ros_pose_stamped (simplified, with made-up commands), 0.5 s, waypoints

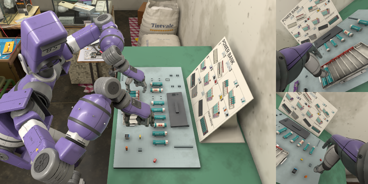R 508 -225 162, 0 -1 -100, 100 0 0, 51, tips 15 2 124, 15 92 126, 6 44 75, -10 41 66. L 491 64 65, -1 0 -100, -100 0 1, 35, tips 15 -13 125, 15 -82 126, 7 -43 74, -10 -40 66. Base. Camera 509 -857 911, -1 73 -68, 100 0 -1
right_pose: {position: {x: 0.5084, y: -0.2247, z: 0.1618}, orientation: {x: 0.707, y: 0.707, z: -0.002, w: 0.002}}
right_gripper: {position: 0.0512}
right_thumb: {thumb_x: 0.0154, thumb_y: 0.0017, thumb_z: 0.1242}
right_index: {index_x: 0.0154, index_y: 0.0919, index_z: 0.1259}
right_middle: {middle_x: 0.0061, middle_y: 0.0438, middle_z: 0.0745}
right_ring: {ring_x: -0.0101, ring_y: 0.0407, ring_z: 0.0661}
left_pose: {position: {x: 0.4907, y: 0.0643, z: 0.0646}, orientation: {x: 0.707, y: -0.707, z: -0.002, w: 0.003}}
left_gripper: {position: 0.0352}
left_thumb: {thumb_x: 0.0145, thumb_y: -0.0126, thumb_z: 0.1249}
left_index: {index_x: 0.0150, index_y: -0.0824, index_z: 0.1258}
left_middle: {middle_x: 0.0065, middle_y: -0.0433, middle_z: 0.0744}
left_ring: {ring_x: -0.0099, ring_y: -0.0401, ring_z: 0.0664}
base: {forward: 0.0000, left: 0.0000, turn_left: 0.000}

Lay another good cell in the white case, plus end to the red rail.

right_pose: {position: {x: 0.5089, y: -0.2249, z: 0.1613}, orientation: {x: 0.707, y: 0.707, z: -0.003, w: 0.002}}
right_thumb: {thumb_x: 0.0153, thumb_y: 0.0020, thumb_z: 0.1248}
right_index: {index_x: 0.0155, index_y: 0.0921, index_z: 0.1258}
right_middle: {middle_x: 0.0061, middle_y: 0.0439, middle_z: 0.0746}
right_ring: {ring_x: -0.0101, ring_y: 0.0408, ring_z: 0.0662}
left_pose: {position: {x: 0.5823, y: 0.0280, z: 0.0633}, orientation: {x: 0.707, y: -0.707, z: -0.001, w: 0.002}}
left_gripper: {position: 0.0468}
left_thumb: {thumb_x: 0.0144, thumb_y: -0.0044, thumb_z: 0.1248}
left_index: {index_x: 0.0148, index_y: -0.0892, index_z: 0.1257}
left_middle: {middle_x: 0.0065, middle_y: -0.0441, middle_z: 0.0741}
left_ring: {ring_x: -0.0099, ring_y: -0.0402, ring_z: 0.0666}
base: {forward: 0.0000, left: 0.0001, turn_left: 0.000}
